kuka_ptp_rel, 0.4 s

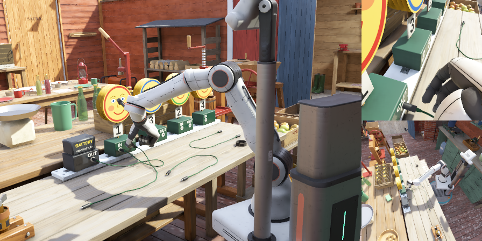R joints -33 24 90 -61 67 118, 703 258 57, 40 26 -88, 32 -94 -14, 21, tips 24 37 155, 24 96 156, 9 62 100, -14 58 89, -31 56 80. Torso joints 353. Base. Camera -825 866 609, 84 -47 -26, -50 -87 -3

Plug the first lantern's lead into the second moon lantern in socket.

PTP_REL {A1 -5.20, A2 -8.39, A3 9.06, A4 0.64, A5 -5.04, A6 -3.04}
GRIP(20.3)
SET_middle({middle_x 0.1, middle_y -0.3, middle_z 2.6})
SET_ring({ring_x 0.1, ring_y -0.1, ring_z 3.2})
SET_little({little_x 0.5, little_y 0.2, little_z 2.2})
